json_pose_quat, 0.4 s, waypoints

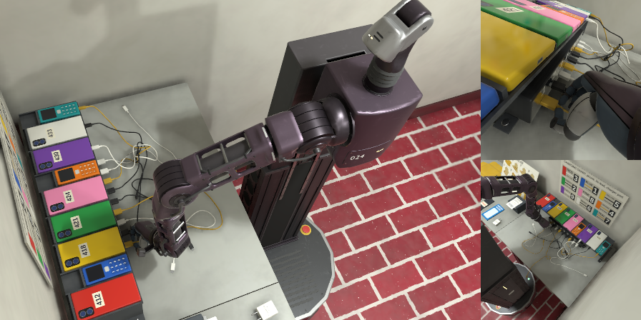R -14 -547 17, 1 -42 -91, -100 -3 0, 0, tips 15 29 89, 16 48 91, 6 36 58, -9 34 52, -18 34 46. Base. Camera 581 -648 1450, -45 29 -84, 37 92 12
{"arm": {"position": [-0.014, -0.547, 0.017], "rotation": [0.152, 0.700, -0.680, 0.155], "gripper": 0.000, "thumb": [0.015, 0.029, 0.089], "index": [0.016, 0.048, 0.091], "middle": [0.006, 0.036, 0.058], "ring": [-0.009, 0.034, 0.052], "little": [-0.018, 0.034, 0.046]}, "base": [0.000, 0.000, 0.000]}

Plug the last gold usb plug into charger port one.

{"arm": {"position": [-0.014, -0.538, 0.023], "rotation": [0.150, 0.699, -0.681, 0.158], "gripper": 0.008, "thumb": [0.015, 0.025, 0.091], "index": [0.015, 0.053, 0.092], "middle": [0.006, 0.037, 0.062], "ring": [-0.009, 0.034, 0.055], "little": [-0.018, 0.034, 0.048]}}
